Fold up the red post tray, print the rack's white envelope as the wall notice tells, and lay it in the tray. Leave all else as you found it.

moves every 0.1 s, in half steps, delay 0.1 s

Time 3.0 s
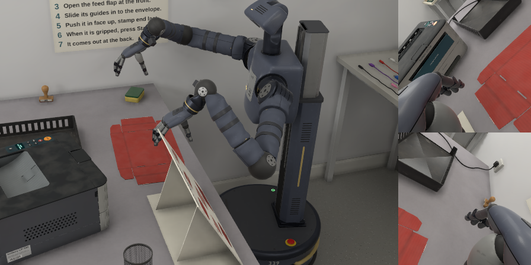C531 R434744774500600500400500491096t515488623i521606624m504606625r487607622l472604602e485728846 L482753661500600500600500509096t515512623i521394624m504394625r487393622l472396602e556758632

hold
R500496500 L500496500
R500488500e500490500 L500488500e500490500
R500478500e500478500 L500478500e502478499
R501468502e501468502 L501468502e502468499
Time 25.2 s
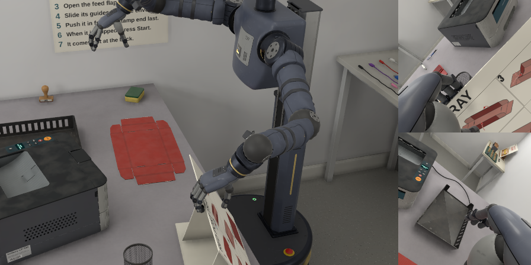C531 R422692718500600500405500469096t515488623i521606624m504606625r487607622l472604602e456676799 L513734548500600501600500495051t515484624i521412623m504423625r488424621l472419609e580704605

Li500509501
Li500505501
Li500502501
hold
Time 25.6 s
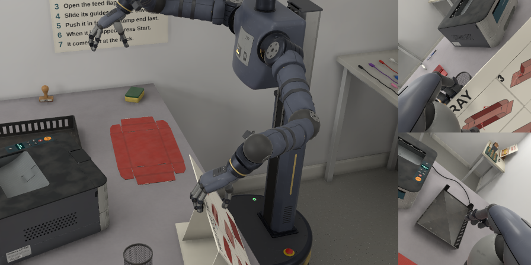C531 R422692718500600500405500469096t515488623i521606624m504606625r487607622l472604602e456676799 L513734548500600501600500495047t515484624i521422625m504422625r488422621l473420610e580704606

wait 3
L501498502
hold
hold
L500500500
L497506499499494503500
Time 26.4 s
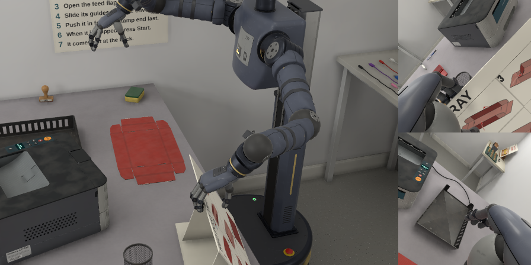C531 R422692718500600500405500469096t515488623i521606624m504606625r487607622l472604602e456676799 L513733548500600501600500495047t515484624i521422626m504422625r488422621l473420610e580704606

L494512499499486503500
L494508499499478506500
L497500499498474508500
L500482500498478515500
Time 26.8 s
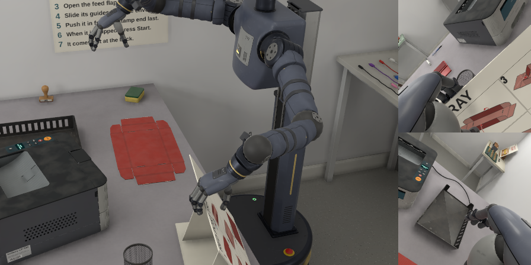C531 R422692718500600500405500469096t515488623i521606624m504606625r487607622l472604602e456676799 L512735547497600500600503507047t515484624i521422626m504422625r488422621l473420610e586706607

L503464501497486521500
L508456505497494525500
L515456505496500528500
L526466507495500527500
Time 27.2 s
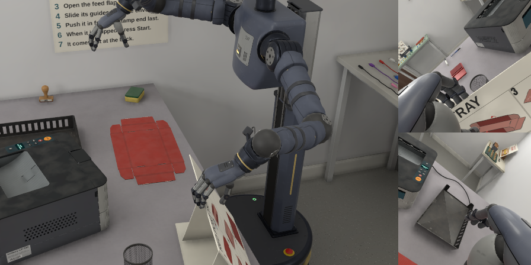C531 R422692718500600500405500469096t515488623i521606624m504606625r487607622l472604602e456676799 L512729548483598497597517516047t515484624i521422626m504422625r488422621l473420610e591709609

L531476509496500524500
L530484510497500518500
L523488507499500513500
L512494504
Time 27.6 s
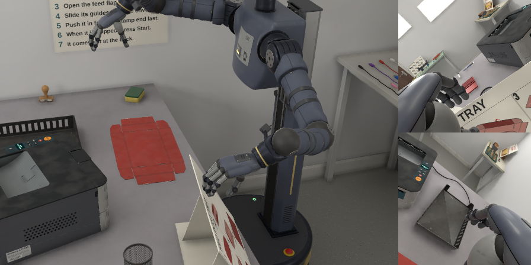C531 R422692718500600500405500469096t515488623i521606624m504606625r487607622l472604602e456676799 L518722549465594494592535515047t515484624i521422626m504422625r488422621l473420610e595719614

hold
hold
hold
hold
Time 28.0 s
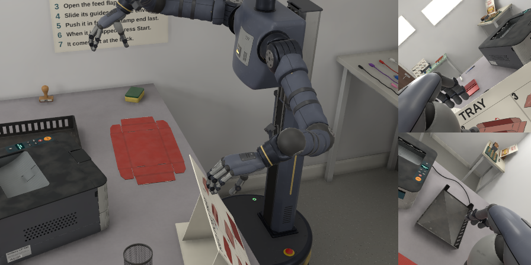C531 R422692718500600500405500469096t515488623i521606624m504606625r487607622l472604602e456676799 L519722550463593494591538515047t515484624i521422626m504422625r488422621l473420610e595720615

Lt500503501i500496501m500505499r500501500
Lt500511501i498487501m500517489r500512496l500505500
Lt500521500i496480500m501530471r501533477l503525492
Lt500523498i495480498m502527456r502535457l507540471
Lt500517498i496486497m501513467r499521456l505531456
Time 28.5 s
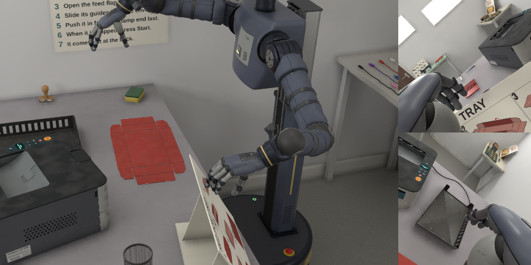C531 R422692718500600500405500469096t515488623i521606624m504606625r487607622l472604602e456676799 L519722550463593494591537515055t515496625i519409627m505442611r490440613l474431608e595720615

Lm501503482r500503473l503513464
Lm501501493r501500491l500501481
Lr501500497
Lr501500498l500499497
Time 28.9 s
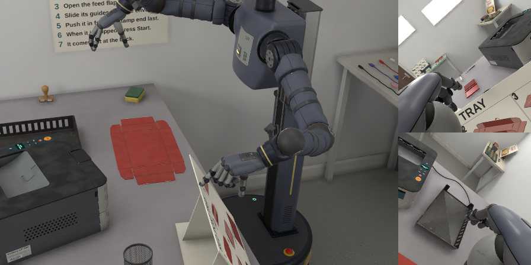C531 R422692718500600500405500469096t515488623i521606624m504606625r487607622l472604602e456676799 L519722550463593494591537515071t515512623i515395624m506456575r489460569l478462562e595720615

Ri499500500m500493500r500499500 Lr501500498
Ri497500500m500467494r500480501l501492504 Lr500500498
Ri495500500m501445473r501448487l503463506
Rm502451457r502439457l507439486
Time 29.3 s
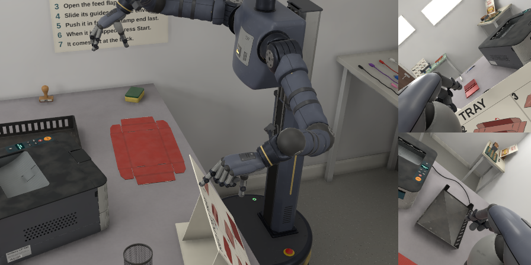C531 R422692718500600500405500469084t515488623i518605624m504569616r488579621l473589608e456676799 L519722550463593494591537515071t515512623i515395624m506457574r490460567l478461560e595720615

Ri497500500m502475462r502461448l506449460
Rm501493480r502488463l504476457
Rm500498493r501499489l500497473
Rm500499495r500500498l500501490
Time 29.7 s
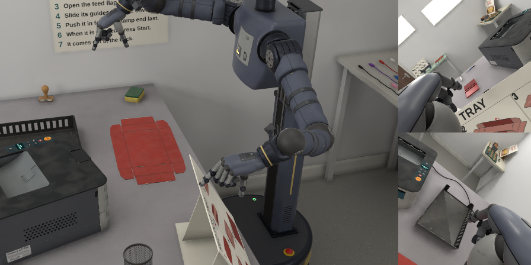C531 R422692718500600500405500469072t515488623i515605624m506544578r490540569l479538564e456676799 L519722550463593494591537515071t515512623i515395624m506457574r490460566l478461560e595720615

Rm500500496r500500498l500501496
R502502499r500500497
R502510496500498500500
R503520493501496502500e499516498
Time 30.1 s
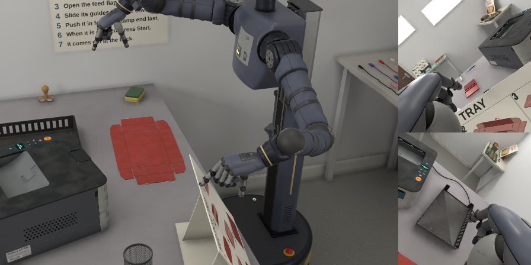C531 R422693718500600500405500469072t515488623i515605624m506544574r490540567l479539560e456677799 L519722550463593494591537515071t515512623i515395624m506457574r490460566l478461560e595720615

R506530491503494501500e497530492
R510538486503492501500e497538488
R513548483501490502500e498546489 Le500498500
R517556482502488503500e501556490
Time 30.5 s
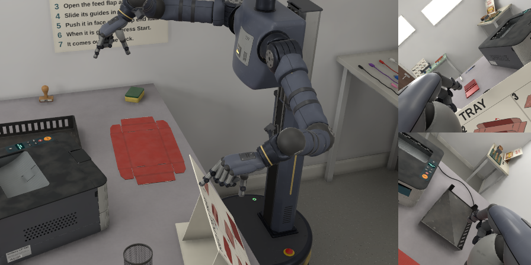C531 R424701715499600502407500463072t515488623i515605624m506544574r490540567l479539560e456685797 L519722550463593494591537515071t515512623i515395624m506457574r490460566l478461560e595720615

R521562480502488503500e503562486
R525568480501488502500e508572486
R529570479501486502500e512578485
R535572480499486503500e519584488
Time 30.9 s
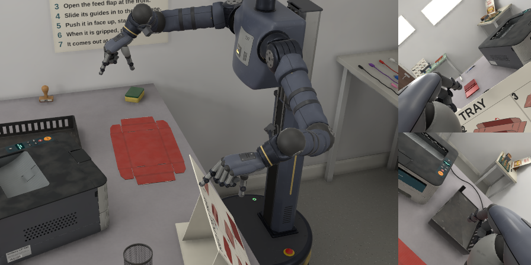C531 R430716710497600503411499454072t515488623i515605624m506544574r490540567l479539560e458700795 L519722550463593494591537515071t515512623i515395624m506457574r490460566l478461560e595720615

R539574480497486502500e525592491
R543572482495488503500e532594491
R546568487493490504500e542596492
R549566491492490503500e552596496
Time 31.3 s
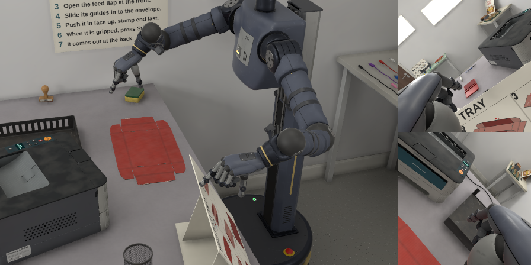C531 R439731707494600499416495446072t515488623i515605624m506544574r490540567l479539560e465721793 L519722550463593494591537515071t515512623i515395624m506457574r490460566l478461560e595720615

R552562496492494503500e561596495
R549558503492498503500e567592498
R547552508492500503500e575588500
R547548515492502503500e582582503
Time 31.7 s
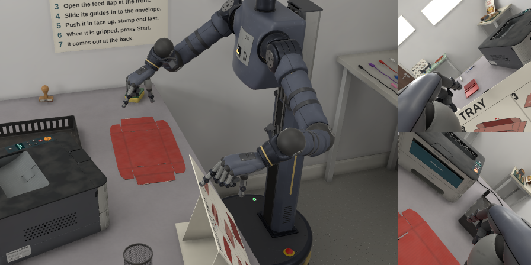C531 R450744707493599492418490444072t515488623i515605624m506544574r490540567l479539560e480741793 L519722550463593494591537515071t515512623i515395624m506457574r490460566l478461560e595720615

R545544523492506503500e589574506
R542540530494510501500e592566508
R538536535496512500500e594558507
R534534540498512501500e595548509
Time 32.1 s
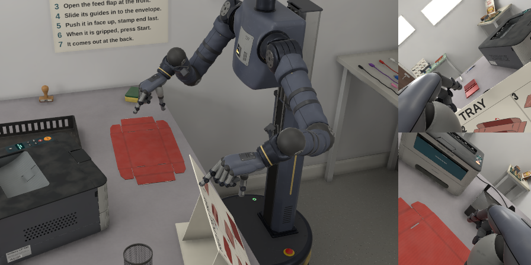C531 R459753713491599487414486450072t515488623i515605624m506544574r490540567l479539560e500756795 L519722550463593494591537515071t515512623i515395624m506457574r490460566l478461560e595720615

R533532545500514500500e595540509
R531528549500516500500e592532508
R529526550503516501500e588524509
R526524552504516500500e581516508
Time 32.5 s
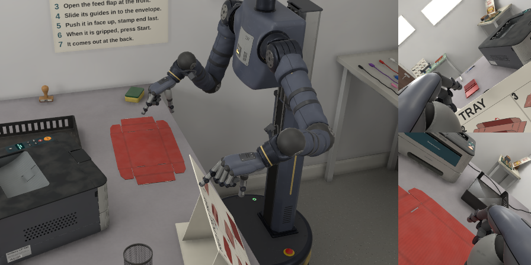C531 R465759722490599488410486459072t515488623i515605624m506544574r490540567l479539560e516763797 L519722550463593494591537515071t515512623i515395624m506457574r490460566l478461560e595720615

R525520551506516499500e575512507
R524518549506514499500e567508505
R520516544506512499500e558504506
R517512539506512499500e548500505
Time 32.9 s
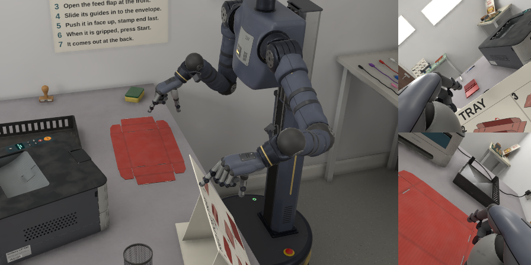C531 R471764735490599494405488470072t515488623i515605624m506544574r490540567l479539560e536766799 L519722550463593494591537515071t515512623i515395624m506457574r490460566l478461560e595720615

R513508532504510500500e538498504
R510506524504506500500e528500504
R507506515504504500500e519500500
R503502508
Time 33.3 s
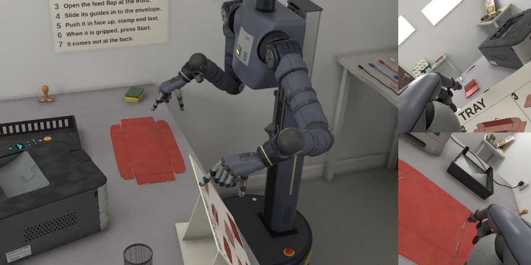C531 R473765740490599497404489475072t515488623i515605624m506544574r490540567l479539560e543765800 L519722550463593494591537515071t515512623i515395624m506457574r490460566l478461560e595720615

hold
hold
R500504500t500503501i500492502e494500509 L489498528497508499500t500495501i500503501
R500508500t500511502i500484501e489500516 L477496557496516498500t500492502l501500499
